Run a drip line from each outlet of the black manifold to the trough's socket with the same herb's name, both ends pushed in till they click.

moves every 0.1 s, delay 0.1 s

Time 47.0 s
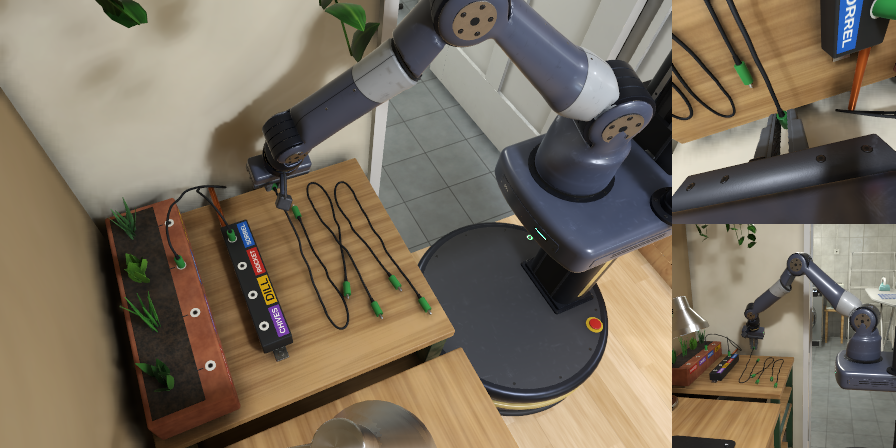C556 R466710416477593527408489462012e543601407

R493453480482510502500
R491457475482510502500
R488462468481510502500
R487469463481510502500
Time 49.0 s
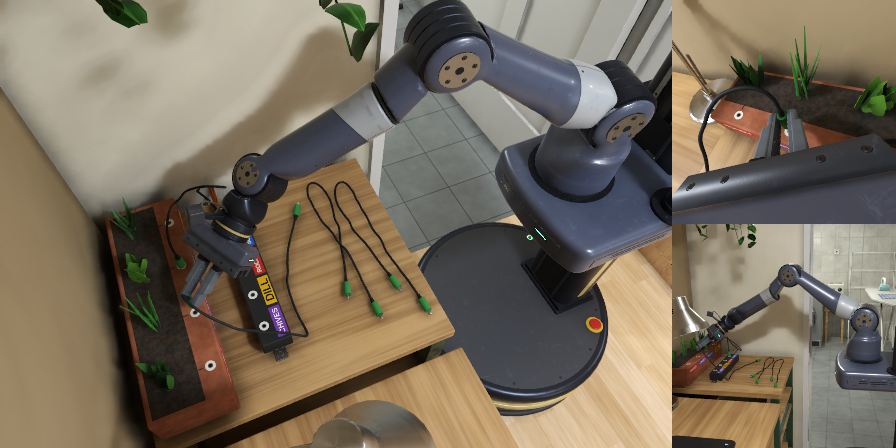C556 R439696342447555436421494561012e536614396

R501503501493504501500
hold
hold
hold
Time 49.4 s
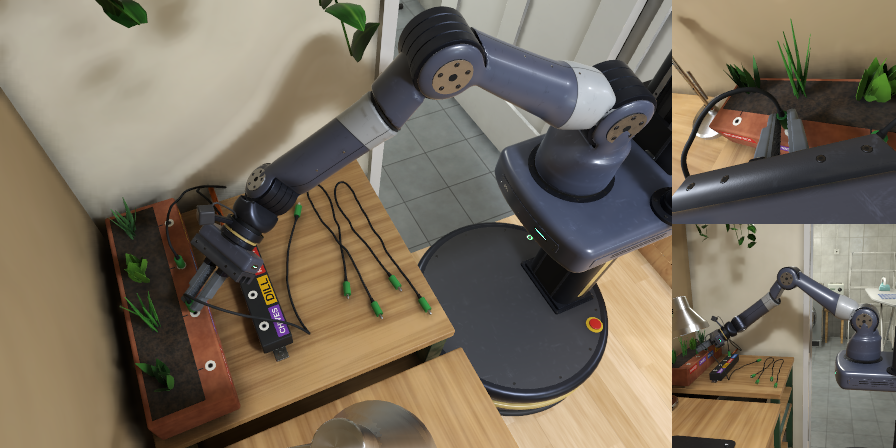C556 R438699342441546434425500566012e535616396

hold
hold
hold
hold
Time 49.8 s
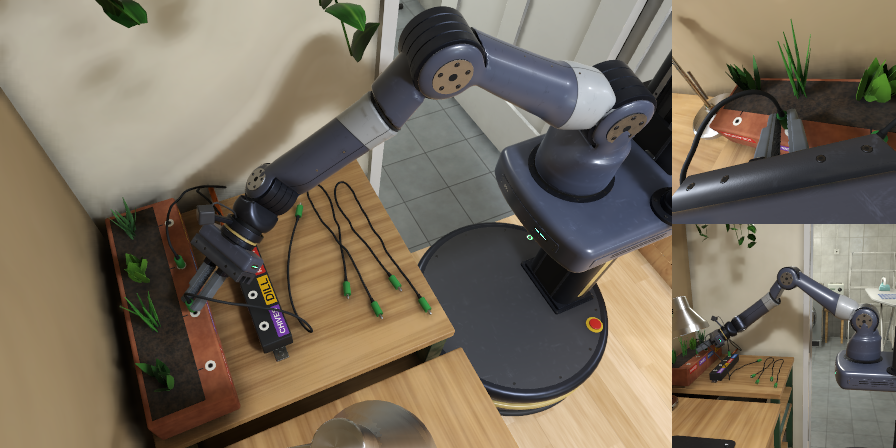C556 R438699342441546434425501566012e535616396

hold
hold
hold
hold
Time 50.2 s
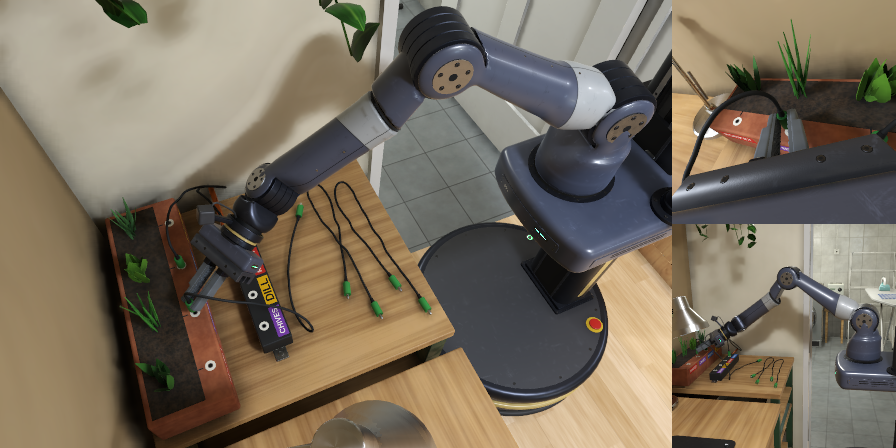C556 R438699342441546433425501566012e535616396

hold
hold
hold
R500502501
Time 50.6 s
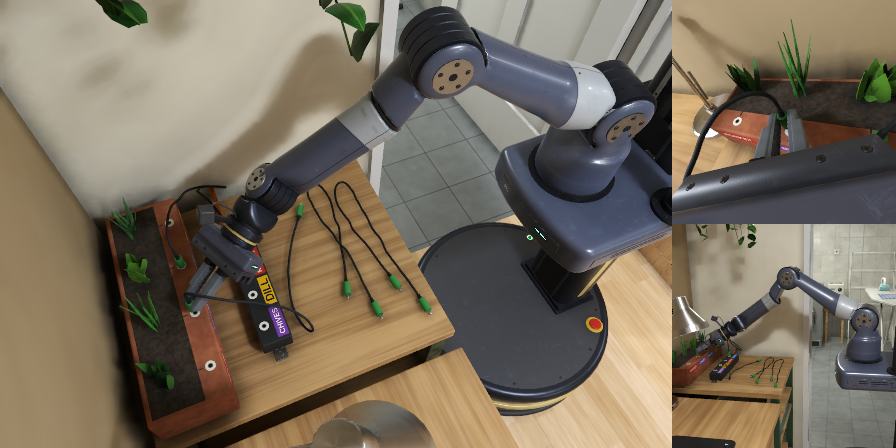C556 R438699342441546434425501566012e535616396

R500506501
R501507501
R501507501
R501507501
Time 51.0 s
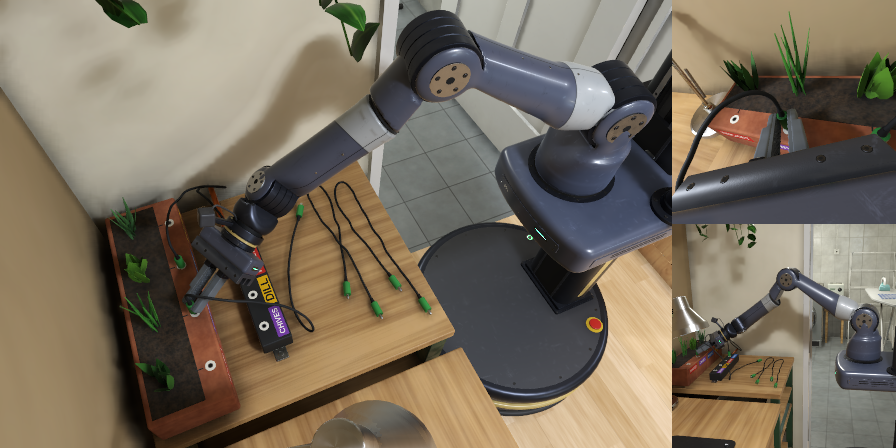C556 R438701342441546433425501566012e535618396

R501510501
R501512500
R502513500
R502512500
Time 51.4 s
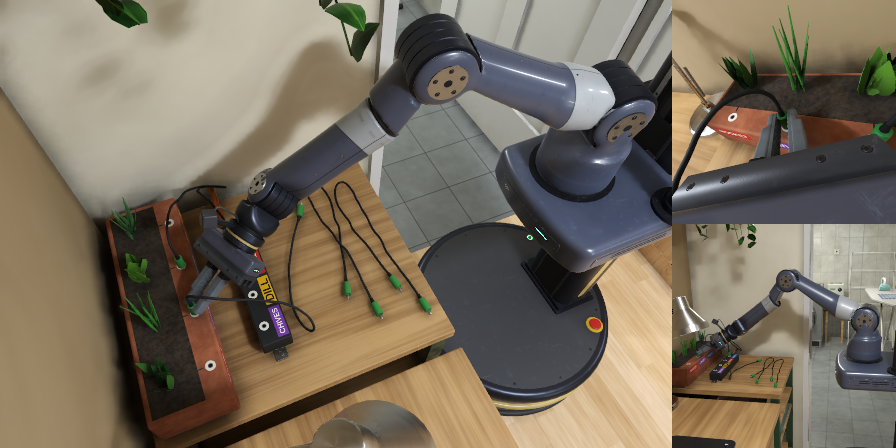C556 R438703342441545433425500566012e534620396

R502512501
hold
hold
hold
